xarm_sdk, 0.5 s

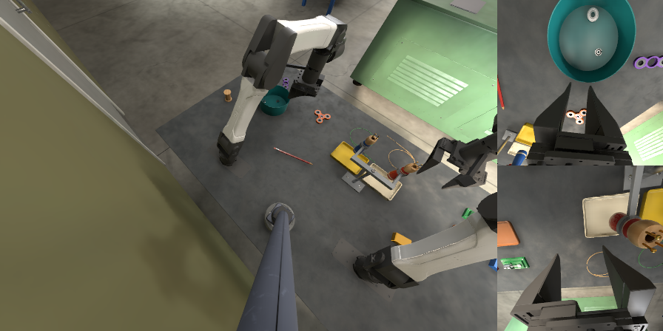R 398 -293 121, -7 -1 -100, 1 100 -1, 75. L 427 270 98, -5 5 -100, 96 29 -3, 31. Camera -115 39 622, 30 26 -92, 65 -76 0
right.set_servo_cartesian([397.9, -293.0, 121.2, -179.6, -3.9, 179.4])
right.set_gripper_position(850)
left.set_servo_cartesian([427.3, 270.0, 98.3, -178.1, -3.6, 106.9])
left.set_gripper_position(347)

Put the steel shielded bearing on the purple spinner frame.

right.set_servo_cartesian([397.9, -292.8, 121.2, -179.6, -3.9, 179.4])
left.set_servo_cartesian([404.5, 333.8, 89.4, -178.8, -4.2, 110.2])
left.set_gripper_position(341)
